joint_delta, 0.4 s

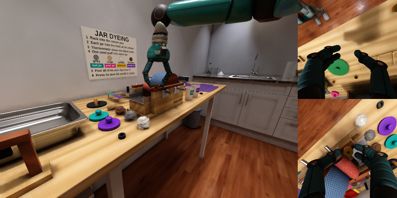R joints 79 87 -65 95 100 -87 -29, 461 -409 1013, 3 3 -100, 57 82 5, 34, tips 0 -26 145, 12 25 147, -12 26 146. L joints 87 90 -81 82 -71 86 73, 453 476 1010, -3 -9 -100, 45 89 -9, 34, tips 0 26 146, 12 -25 146, -12 -25 147. Torso joints 482. Base. Head -46 17. Camera 173 -67 1082, 67 -68 -30, -72 -70 0

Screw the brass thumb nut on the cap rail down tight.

R508482503512494495530489t500500500i500500500m500500500 L499500500499500500499500t500500500i500499500m500500500 B500500500
